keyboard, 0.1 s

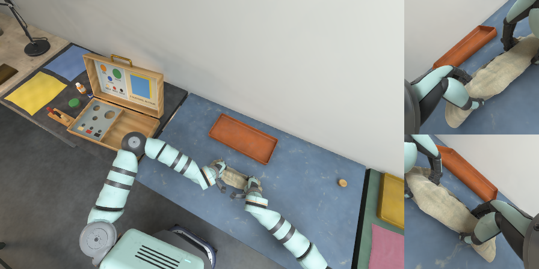R 192 892 196, -15 99 8, 47 0 88, 38, tips 13 16 104, 18 66 105, 3 66 105. L 83 891 256, 14 99 -8, -47 0 -88, 37, tips 13 -15 105, 18 -65 105, 3 -65 105. Base. Camera 910, -1 89 46, 100 1 0

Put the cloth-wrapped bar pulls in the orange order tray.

R> x15 L> x15
